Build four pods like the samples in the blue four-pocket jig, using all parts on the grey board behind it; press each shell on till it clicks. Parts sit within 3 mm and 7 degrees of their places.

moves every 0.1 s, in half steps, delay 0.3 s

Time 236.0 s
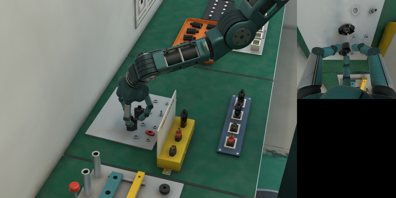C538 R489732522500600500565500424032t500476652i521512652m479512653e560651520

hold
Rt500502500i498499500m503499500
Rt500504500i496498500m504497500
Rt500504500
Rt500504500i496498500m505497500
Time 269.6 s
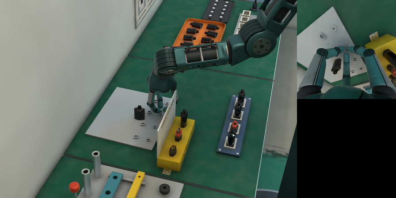C538 R511736539500600500518500402011t500485652i511506651m488507651e578663528

hold
Rt500499501i502501502m498501502
Rt500503501i498499502m501499502
Ri498499501
Rt500505500i495497500m504498500
Rt500505500i495497500m505497500
Rt500505500i495497500m505497500
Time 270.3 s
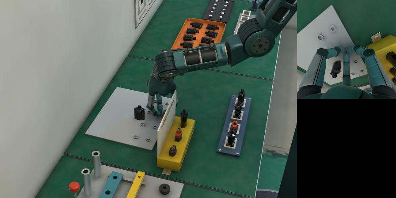C538 R511738539500600500518500402012t500485652i512507653m487507652e577662528

Rt500501499i498499499m501499499
Rt500502498i496498497m504498497
hold
hold
Rm503498498
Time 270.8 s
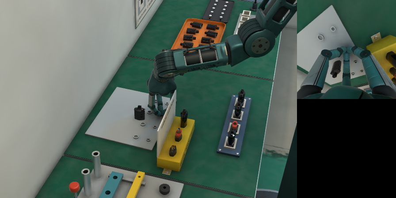C538 R511738539500600500518500402003t500490653i508505654m491505654e577662528

hold
hold
R500488500
R500474500
R502458500
